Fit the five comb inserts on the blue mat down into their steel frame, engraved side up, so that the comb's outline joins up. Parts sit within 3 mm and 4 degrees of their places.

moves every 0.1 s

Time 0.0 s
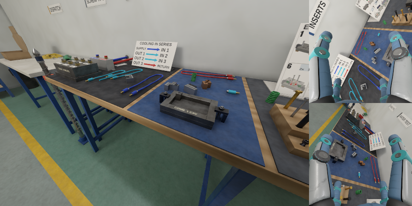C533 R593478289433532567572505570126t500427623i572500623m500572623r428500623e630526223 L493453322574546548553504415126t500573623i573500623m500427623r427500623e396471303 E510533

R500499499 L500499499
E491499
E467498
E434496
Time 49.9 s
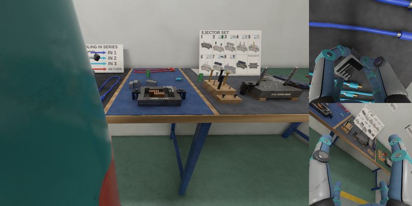C532 R607478203504532595600505494126t500427623i572500623m500572623r428500623e583527132 L421547372500600500583500444054t500508623i533500623m500440623r485500622e383496311 E558532

L534466503503476500500t500486491i478500492m499526499r519500489
L543477503504469500500t500485491i477500492m499528500e514504525
L546487502504465499500m499528499r519500489e517506527
L545492501504463498500m499528499e515494527
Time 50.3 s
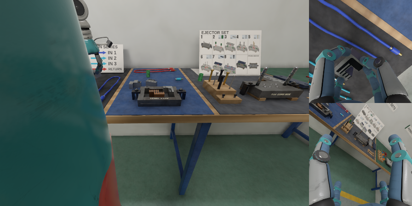C532 R607478203504532594600505493126t500427623i572500623m500572623r428500623e583527132 L439536373499600505599501485054t500508623i533500623m500441623r485500622e388496321 E558532

L543496499503462498500e515491526
L542497497501461497500e518496526
L541498496500462496500
L540498494500462496500m499527499
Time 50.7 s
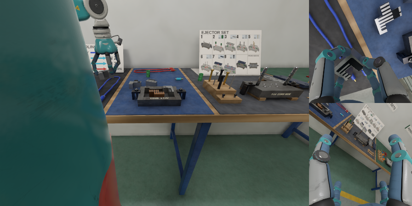C532 R607478203504532594600505493126t500427623i572500623m500572623r428500623e583527132 L457536373500600507591497540054t500508623i533500623m500441623r485500622e396494332 E558532

L540497492499461497500
L540498489498461497500e525492525
L540498487497462498500m499527499e524484525
L541499485496463498500m499527499e529487525
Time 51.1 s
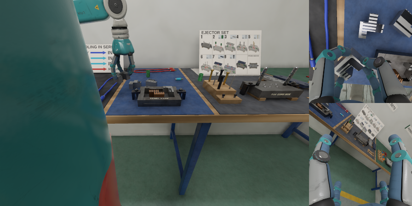C532 R607478203505532594600505493126t500427623i572500623m500572623r428500623e583527132 L476536368501600505554495584054t500508623i533500623m500441623r485500622e406491343 E558532

L543500483496464499500m499527500e536496525
L545501481496466500500m499527500r518500490e539507523
L541504481497473500500m498527500e539514518
L535506483498480500500m498527500
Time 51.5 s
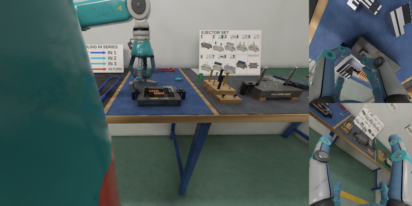C532 R607478203505532594600505493126t500427623i572500623m500572623r428500623e583527132 L494539360500600501508499600054t500508623i533500623m500441623r485500622e422493353 E558532

L520507489499489500500m498527500
L507506495m498527500
L500503498m498527499
L500499500499500500500m498527499
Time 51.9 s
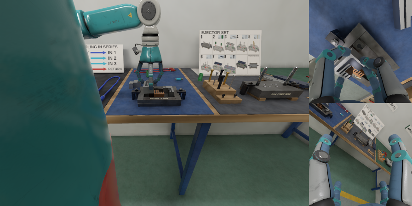C532 R607478203504532594600505494126t500427623i572500623m500572623r428500623e583527132 L500542357500600500498500600054t500508623i533500623m500441623r485500622e428497354 E558532

L500497500m498526499r518499490
Lm498526499r518499490
Lm498526499r518499490
L500498500499500501500t499486492i477499492m498526500
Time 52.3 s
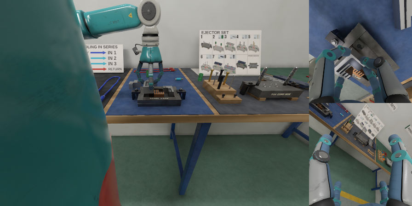C532 R607478203504532595600505494126t500427623i572500623m500572623r428500623e583527132 L500542357500600500498500600054t500508623i533500623m500441623r485500622e428497354 E558532

L500499500498500503500t499486492i477499492m498526500
L500500500i477499492m498526500r518499491
L500502500i477499492m498526500r518499491
L500503500t499486491i477499491m497526499r518499490
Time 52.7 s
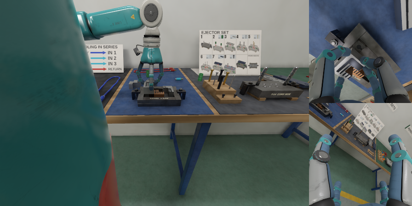C532 R607478203504532595600505494126t500427623i572500623m500572623r428500623e583527132 L500543358498600498498502600054t500508623i533500623m500441623r485500622e430498355 E558532

L499502499t499486491i477499491m497526499r518499490
L499502499t499486491i477499491m497526499r518499490
L500503499i477499491m497526499r518499490
L500503500t499486492i477499492m497526500
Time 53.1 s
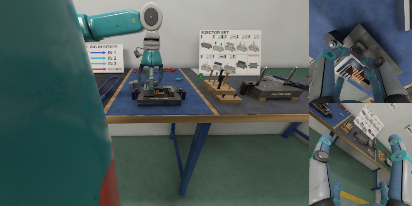C532 R607478203504532595600505494126t500427623i572500623m500572623r428500623e583527132 L500546358498600498498502600054t500508623i533500623m500441623r485500622e430499354 E558532

L499502500t499486492i477499492m497526500r518499491
L499502499t499486492i477499492m497526500r517499491
L499502499i477499491m497525499r517499490
L500502499i477499491m497525499r518499490
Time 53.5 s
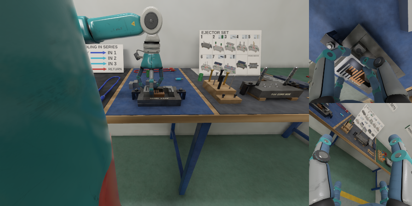C532 R607478203504532595600505494126t500427623i572500623m500572623r428500623e583527132 L500548358498600498498502600054t500508623i533500623m500441623r485500623e429500354 E558532

L500502499t499486491i477499491m497525499r517499490
L500502500t499486492i477499492m497525500r517499491
L499502500t499486492i477499492m497525500r517499491
Lt499486492i477499492m496525500r517499491
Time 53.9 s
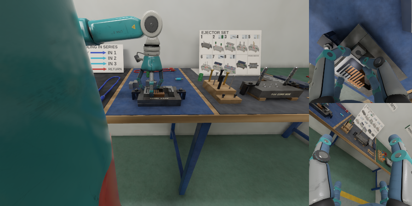C532 R607478203504532595600505494126t500427623i572500623m500572623r428500623e583527132 L500550358498600498498502600054t500508623i533500623m500441623r485500623e429501353 E558532

Lt499486492i477499492m496525500r517499491
L500498499t499486492i477499492m496525500r517499491
Lt499486492i477499492m496525500r517499491
Lt499486492i477499492m496525500r517499491
Lt499486492i477499491m496525499r517499491
Lt500506500i506500500m500496500r496500500
Lt500505499
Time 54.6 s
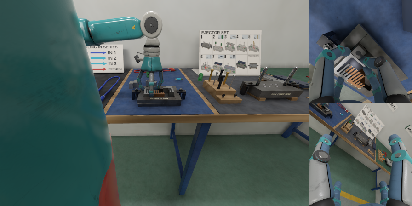C532 R607478203504532595600505494126t500427623i572500623m500572623r428500623e583527132 L500550357498600498498502600058t500510623i535500623m500439623r484500623e429501353 E558532

Lt500505499i507500500m500496500
L499499500t500503500i505500500m500496500r496500500
Lt500500501i501500500r496500500
Lt500498501i499500500m500499500
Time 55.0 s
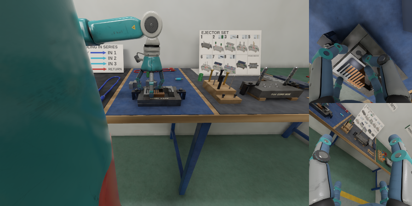C532 R607478203504532595600505494126t500427623i572500623m500572623r428500623e583527132 L500550358498600498498502600066t500513623i540500623m500435623r480500622e429501354 E558532

Li498500500r498500501
Lm500501500
hold
hold
L500492500
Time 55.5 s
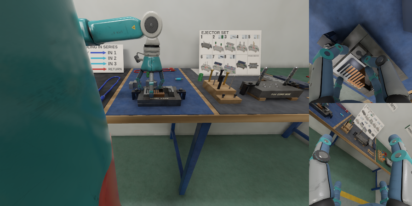C532 R607478203504532595600505494126t500427623i572500623m500572623r428500623e583527132 L500550358497600498498502600063t500512623i538500623m500435623r478500623e429501354 E558532

L499483501500502500500
L494475507501510499500
L488473513502521498500
L484479518502530498500
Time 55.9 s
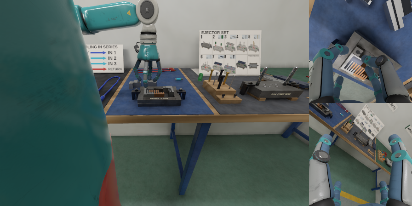C532 R607478203504532595600505494126t500427623i572500623m500572623r428500623e583527132 L497541361499600500514501599063t500512623i538500623m500436623r478500623e426494354 E558532

L482487520503535498500
L483492521504538499500e482484494
L484495520503539500500e484488494
L484498520502539500500e486490494
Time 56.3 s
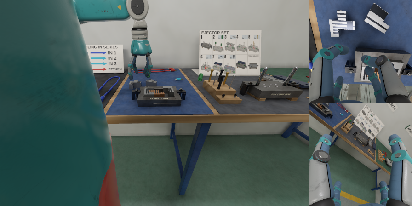C532 R607478203504532595600505494126t500427623i572500623m500572623r428500623e583527132 L489537371501600504570496571063t500512623i538500623m500436623r478500623e419486352 E558532

L483500520501539501500e490493495
L483502521499539502500
L482504522497538502500
L482507522498533502500
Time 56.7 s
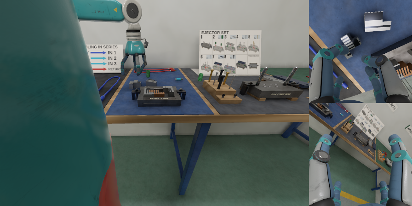C532 R607478203504532595600505494126t500427623i572500623m500572623r428500623e583527132 L482539380501600501598499522063t500512623i538500623m500436623r478500623e415483351 E558532

L483510520498527501500
L489511512499515500500
L496509504500505500500
hold
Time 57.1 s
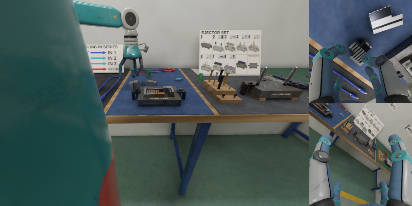C532 R607478203504532595600505494126t500427623i572500623m500572623r428500623e583527132 L478543385500600500600500503063t500512623i538500623m500436623r478500623e415485350 E558532

L500500500
hold
hold
Lt500509500i510500500m500507500r490500500
Lt500516500i513500500m500509500
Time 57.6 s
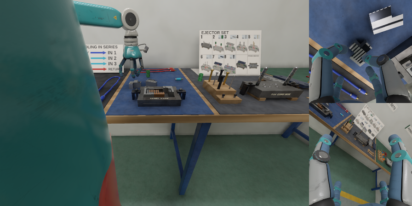C532 R607478203504532595600505494126t500427623i572500623m500572623r428500623e583527132 L478543385500600500600500503064t500517623i542500623m500439623r474500623e415485350 E558532

Lt500520501m500509500
Lt500523501m500506500
Lt500523500r499500500
hold
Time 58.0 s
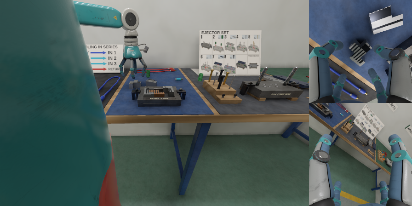C532 R607478203504532595600505494126t500427623i572500623m500572623r428500623e583527132 L478543385500600500600500504085t500544624i551500623m500446623r469500623e415485350 E558532

hold
hold
hold
L500504500t500495500i495500500m500505500r506500500
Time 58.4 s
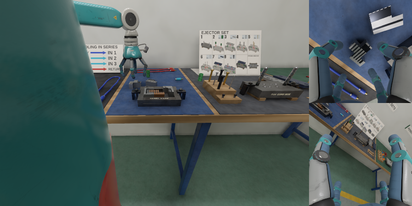C532 R607478203504532595600505494126t500427623i572500623m500572623r428500623e583527132 L478543385500600500600500504089t500549623i551500623m500447623r469500623e415485350 E558532

L501510500500501500500
L501514500t500495500i495500500m500505500r506500500
L501515501t500495500i495500500m500505500r506500500
L501513501t500495500i495500500m500505500r506500500
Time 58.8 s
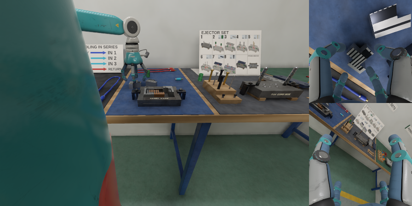C532 R607478203504532595600505494126t500427623i572500623m500572623r428500623e583527132 L478549385500600500600500503078t500543624i545500623m500452623r475500624e416488350 E558532

L500511500t500495500i495500500m500505500r506500500
L499507499t500495500i495500500m500505500r506500500
L499503499t500494500i495500500m500505500r506500500
Lt500494500i495500500m500505500r506500500
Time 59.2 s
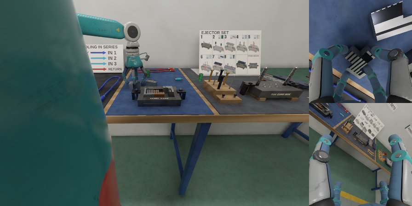C532 R607478203504532595600505494126t500427623i572500623m500572623r428500623e583527132 L478553385500600500600500503064t500535624i539500623m500459623r483500624e416490350 E558532

L500499500t500494499i495500500m500505500r506500499
L500499500t500499499i495500500m500505500r506500499
Li498500500m500505500r502500500
Li501500500m500505500
Lt500496499i495500499m500504499r506500497
Lt500490498i485500497m500513497r515500492
Lt500484495i476500492m500522493r523500486
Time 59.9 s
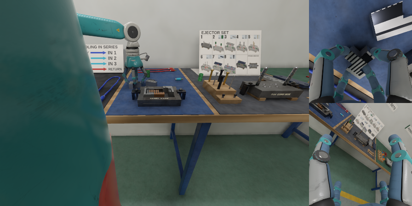C532 R607478203504532595600505494126t500427623i572500623m500572623r428500623e583527132 L479553385500600500600500503055t500533623i535500623m500464623r487500623e416490350 E558532

Lt500483495i475500492m500524492r524500485
Lm500523492
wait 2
L500490500
L501480499501499500500
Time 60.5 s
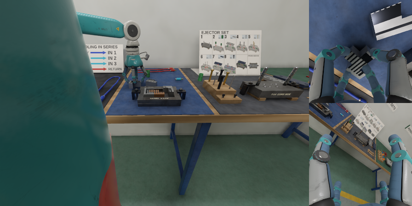C532 R607478203504532594600505494126t500427623i572500623m500572623r428500623e583527132 L479551385500600500600500503054t500532623i535500623m500465623r487500623e416490350 E558532

L507468493503490499500
L514460485505480498500e499487501
L521464478508471495500
L526474474510465492500
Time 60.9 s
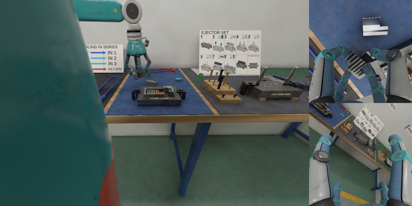C532 R607478203504532595600505494126t500427623i572500623m500572623r428500623e583527132 L486537378504599510593493536054t500532623i535500623m500465623r487500623e415484350 E558532

L528484473507461491500
L529490473503459490500
L528496474497460492500
L528500474491460495500e532525511
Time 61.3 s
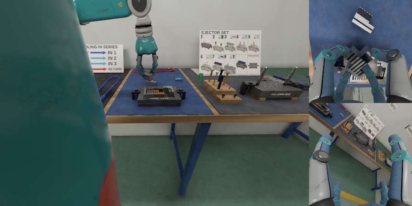C532 R607478203505532594600505493126t500427623i572500623m500572623r428500623e583527132 L499534367508598516555483582054t500532623i535500623m500465623r487500623e421488353 E558532

L530503473488460499500e540526512
L531505473487462502500e543516512
L531506473489468503500e540509510
L527508475494475503500e533503508
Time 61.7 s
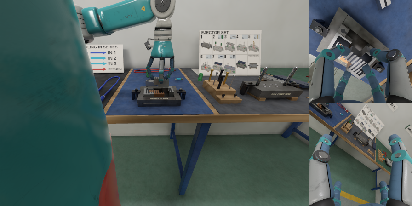C532 R607478203505532594600505493126t500427623i572500623m500572623r428500623e583527132 L512538355501600501506499600054t500532623i535500623m500465623r487500623e439496358 E558532

L517508483497486501500e520501504
L506507493499495500500e505498502
L500503499
L499499500
